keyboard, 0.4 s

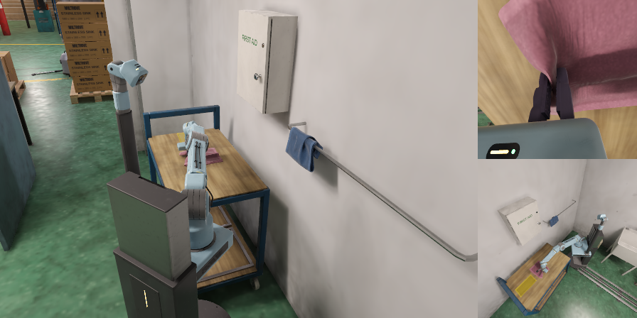R -279 950 1787, -10 97 23, 93 1 38, 8. Base. Camera 1794, 1 48 88, 100 -3 0

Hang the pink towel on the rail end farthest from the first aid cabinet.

> r29 x8
